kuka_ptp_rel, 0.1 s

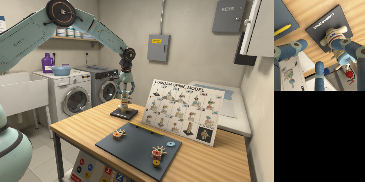R joints 32 39 77 13 56 -62, 541 -290 1023, 14 8 -99, 91 39 16, 48, tips 0 -32 146, 28 16 146, -28 16 146. Torso joints 317. Base. Camera -236 -671 1314, 89 35 -30, 38 -92 6

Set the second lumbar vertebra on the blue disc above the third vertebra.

PTP_REL {A1 2.58, A2 -1.15, A3 4.93, A4 4.29, A5 -3.70, A6 -4.85}
GRIP(48.5)
